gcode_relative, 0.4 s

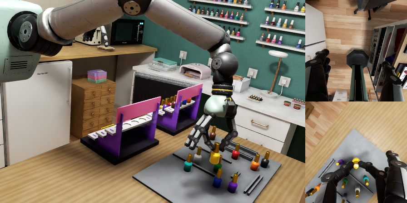R 281 -802 1035, -24 -24 -94, -67 74 -2, 9, tips 0 -14 144, 23 80 145, 0 12 146, -23 81 144. L 584 79 1158, 0 0 -100, 0 -100 0, 126, tips 0 76 145, 23 -74 147, 0 -74 147, -23 -74 147. Base. Camera -411 -1034 1397, 77 54 -34, 61 -78 14

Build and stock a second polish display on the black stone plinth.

T1 G91 G1 X-0.2 Y94.1 Z48.6 A0.1 B-0.2 C-20.0 S0.0
T2 G91 G1 X0.3 Y-0.1 Z-0.2
